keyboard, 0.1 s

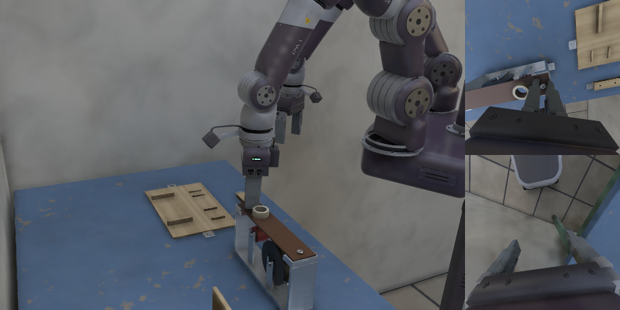R 179 444 1309, 0 100 0, -56 0 -83, 94. L 51 422 829, -1 100 -1, -1 0 100, 15. Base. Camera 550, 1 37 93, 100 -3 0

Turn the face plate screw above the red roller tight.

L> e11 x15
